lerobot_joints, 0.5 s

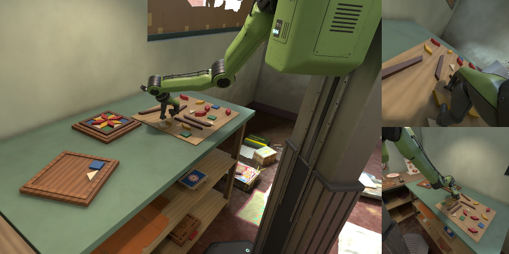R joints 10 31 64 -100 126, 342 -506 35, -1 -2 -100, -75 -67 2, 23, tips 16 20 106, 17 73 107, 6 43 73, -10 40 66. Torso joints 870. Base. Camera 432 585 572, -16 -87 -47, -99 14 9
{"j1.pos": 10.1, "j2.pos": 31.0, "j3.pos": 64.4, "j4.pos": -100.4, "j5.pos": 125.7, "grip.pos": 24, "thumb_x.pos": 16.5, "thumb_y.pos": 20.5, "thumb_z.pos": 106.4, "index_x.pos": 16.7, "index_y.pos": 73.1, "index_z.pos": 107.3, "middle_x.pos": 5.9, "middle_y.pos": 43.5, "middle_z.pos": 73.4, "ring_x.pos": -9.9, "ring_y.pos": 40.1, "ring_z.pos": 65.6, "t1.pos": 870.0, "forward.pos": 0.0, "left.pos": 0.0, "turn_left.pos": 0.0}

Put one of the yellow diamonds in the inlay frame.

{"j1.pos": 11.3, "j2.pos": 30.0, "j3.pos": 59.4, "j4.pos": -96.1, "j5.pos": 125.6, "grip.pos": 21, "thumb_x.pos": 16.2, "thumb_y.pos": 21.1, "thumb_z.pos": 106.3, "index_x.pos": 16.7, "index_y.pos": 71.4, "index_z.pos": 106.8, "middle_x.pos": 6.4, "middle_y.pos": 43.5, "middle_z.pos": 73.3, "ring_x.pos": -9.9, "ring_y.pos": 39.9, "ring_z.pos": 65.7, "t1.pos": 870.0, "forward.pos": 0.0, "left.pos": 0.0, "turn_left.pos": 0.0}
